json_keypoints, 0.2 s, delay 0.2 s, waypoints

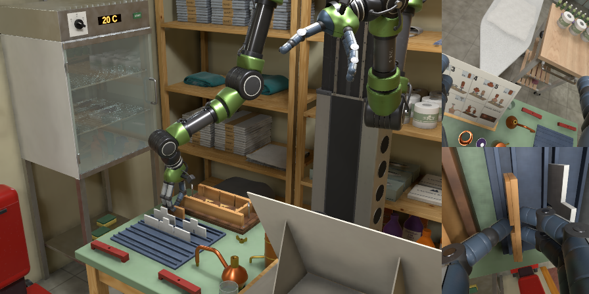R 451 -340 829, 17 1 -98, 98 7 17, 5, tips 0 -12 145, 12 10 146, -12 10 147. L 548 253 1410, 80 10 -59, 31 -91 28, 126, tips 0 75 145, 12 -74 147, -12 -74 147. Base. Camera 1467 817 1626, -69 -63 -36, -67 74 -2
{"right": {"points": [430.5, -341.6, 947.2, 439.2, -341.1, 826.9, 463.5, -339.3, 831.2], "thumb": [0.0, -11.7, 144.9], "index": [11.5, 10.5, 146.1], "middle": [-11.5, 9.7, 146.9]}, "left": {"points": [451.9, 241.1, 1480.7, 570.9, 186.2, 1430.1, 525.4, 319.0, 1389.8], "thumb": [0.0, 75.2, 145.4], "index": [11.5, -74.0, 146.5], "middle": [-11.5, -74.1, 146.5]}, "base": [0.0, 0.0, 0.000]}

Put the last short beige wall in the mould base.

{"right": {"points": [408.0, -333.2, 1005.3, 427.7, -337.7, 886.6, 446.7, -341.3, 891.5], "thumb": [0.0, 2.8, 138.4], "index": [11.5, 0.4, 141.4], "middle": [-11.5, -2.7, 141.6]}, "left": {"points": [451.9, 241.8, 1481.9, 569.7, 185.8, 1430.0, 524.6, 318.7, 1389.6], "index": [11.5, -74.1, 146.5]}, "base": [-0.6, 0.0, 0.000]}
